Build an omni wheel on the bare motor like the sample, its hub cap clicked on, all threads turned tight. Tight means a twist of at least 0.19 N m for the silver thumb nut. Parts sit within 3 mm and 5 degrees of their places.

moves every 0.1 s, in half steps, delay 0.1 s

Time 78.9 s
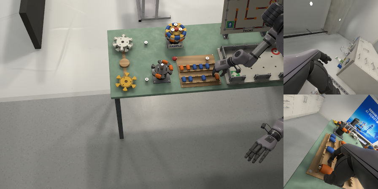C559 R634927547500600500400500507020t515522624i523570626m505544574r489540566l473538560e716832578 L643863380456565438564571530096t515512623i526395624m505394625r484394622l460398603e757857444

hold
hold
R500500500t501502500i500498500
Rt500505500i499495500
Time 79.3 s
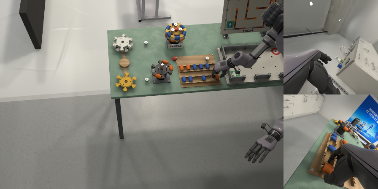C559 R634929547500600500400500507020t515522624i523570626m505544574r489540566l473538560e715833577 L643863380456565438564571530096t515512623i526395624m505394625r484394622l460398603e757857444

hold
Rt500504500i500495500
Rt501500500i500499500
Rt501505499i500494498r500500499l500500499
Rt501510498i499490497m500500497r500500497l500500497
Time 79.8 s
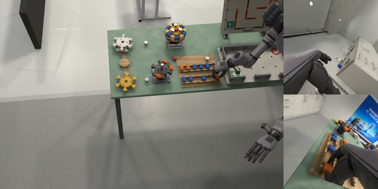C559 R634929547500600500400500507014t515526624i522566626m505544574r489540566l473538560e715833577 L643863380456565438564571530096t515512623i526395624m505394625r484394622l460398603e757857444

Rt501513497i499488496
Rm500500497r500500497
R500498500t501513497i499487496m500500497r500500497l500500498
R500492500m500500497l500500498
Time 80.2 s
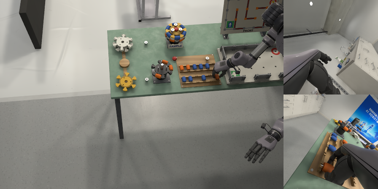C559 R634929547500600500400500507011t515528624i522564625m505544571r489540563l473538557e715833577 L643863380456565438564571530096t515512623i526395624m505394625r484394622l460398603e757857444

R500476500t502512497m500500497r500500497l500500498
R494460500501502502500m500500497r500501497l500500498
R472448498499510504500
R446444495500516506500m500500497r500501498l500501498
